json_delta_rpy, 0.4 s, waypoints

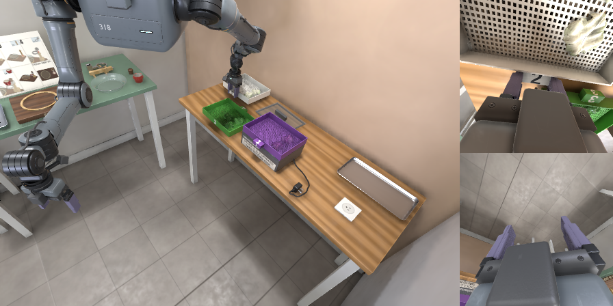R 516 -148 160, 0 0 -100, 0 -100 0, 94. L -432 337 43, 0 -1 -100, 71 70 0, 49. Base. Camera 872 386 876, -69 -1 -73, -10 99 7

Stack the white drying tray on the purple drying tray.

{"right": {"position": {"x": -0.4, "y": 0.3, "z": -0.2}}, "left": {"position": {"x": 7.4, "y": 3.5, "z": 110.0}, "rotation": {"roll": 0.2, "pitch": 0.2, "yaw": 0.0}, "grip": 0.42}}
